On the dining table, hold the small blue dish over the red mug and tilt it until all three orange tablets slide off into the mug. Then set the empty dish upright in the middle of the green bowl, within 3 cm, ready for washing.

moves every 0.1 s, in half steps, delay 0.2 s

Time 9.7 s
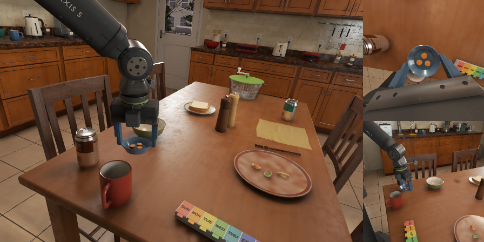C525 R472578371500599515600499501082

R470510457
R486506476
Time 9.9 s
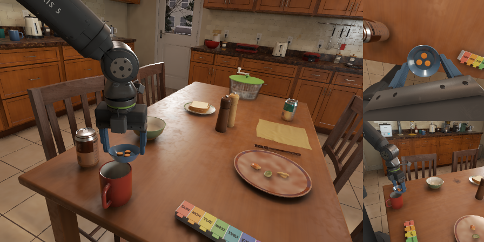C525 R467579365500599512600500501082

R494502490
hold
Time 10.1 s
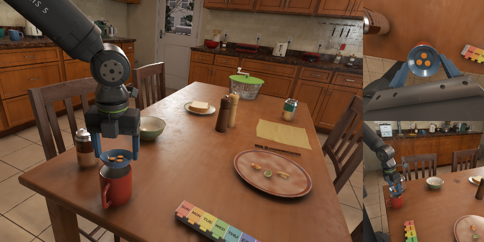C525 R464580359500599511600500501082

hold
R501500496496500499500
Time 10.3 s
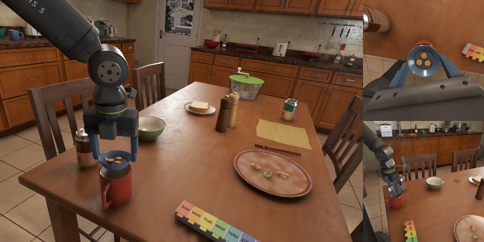C525 R463580359500599510600500501082

R500498492490500499500
R499496487479500501500
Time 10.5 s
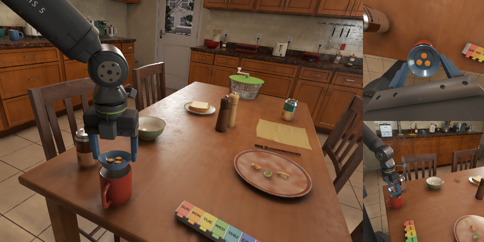C525 R463580358500599510600500501082

R500494484471500501500
R501494480465500499500
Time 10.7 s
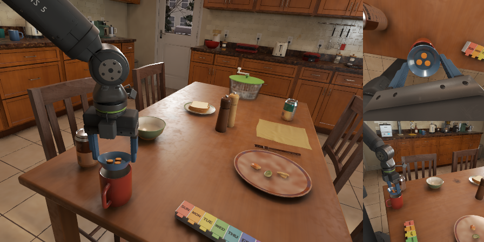C525 R463580357500600506600500501082

R499492479463500499500
R501494482463500499500
